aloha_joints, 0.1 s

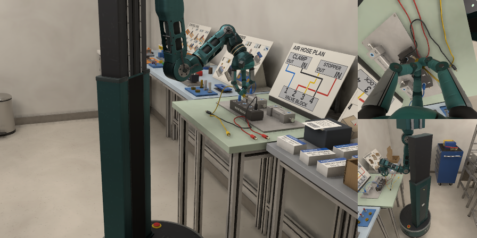R joints -59 1 123 -47 -103 -125, 317 210 130, 12 -4 -99, -95 27 -13, 1, tips 0 3 146, 10 6 152, -10 6 152. Torso joints 791. Base. Camera 760 -1366 535, -40 86 -31, 91 43 1
[-1.033, 0.013, 2.143, -0.819, -1.791, -2.177, 0.01, 0.000, 0.003, 0.146, 0.010, 0.006, 0.152, -0.010, 0.006, 0.152, 0.791, 0.000, 0.000, 0.000]

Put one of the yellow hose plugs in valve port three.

[-0.910, 0.162, 2.036, -0.564, -1.871, -2.261, 0.27, 0.000, 0.020, 0.131, -0.028, -0.016, 0.116, 0.026, -0.015, 0.117, 0.791, 0.000, 0.000, 0.000]
